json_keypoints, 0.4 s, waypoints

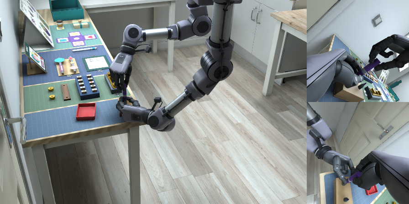R 300 -81 137, 0 0 -100, 64 77 0, 8, tips 14 35 124, 21 59 126, 5 56 125, -11 40 59, -27 38 55. L 299 -76 76, 14 -99 0, -99 -14 0, 9, tips 15 -35 124, 22 -59 125, 5 -59 125, -12 -43 55, -28 -40 51. Base. Camera 444 1184 854, -18 -83 -53, -98 21 1
{"right": {"points": [300.5, -80.5, 256.8, 291.4, -91.7, 136.9, 309.2, -70.2, 136.8], "thumb": [14.1, 34.6, 124.1], "index": [21.5, 59.0, 125.6], "middle": [5.0, 56.0, 124.8], "ring": [-11.4, 40.1, 59.3], "little": [-27.2, 37.7, 54.6]}, "left": {"points": [282.2, 42.5, 75.9, 284.0, -78.4, 76.3, 313.2, -74.4, 76.3], "thumb": [14.9, -34.6, 124.1], "index": [21.5, -59.2, 125.3], "middle": [5.0, -59.0, 124.6], "ring": [-11.8, -43.0, 55.4], "little": [-27.7, -39.8, 50.5]}, "base": [0.0, 0.0, 0.000]}

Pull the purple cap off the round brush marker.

{"right": {"points": [301.3, -80.7, 267.4, 294.8, -88.8, 147.5, 307.5, -73.5, 147.4], "thumb": [19.3, 66.7, 109.1], "index": [19.6, 39.1, 116.9], "middle": [5.0, 42.4, 117.7], "ring": [-11.5, 41.9, 55.9], "little": [-27.3, 39.5, 51.6]}, "left": {"points": [282.2, 42.5, 74.9, 288.7, -77.7, 75.2, 308.5, -75.0, 75.1], "thumb": [19.5, -68.3, 107.5], "index": [19.5, -40.3, 117.3], "middle": [5.0, -43.5, 116.7], "ring": [-11.6, -42.6, 55.7], "little": [-27.5, -39.9, 50.5]}}
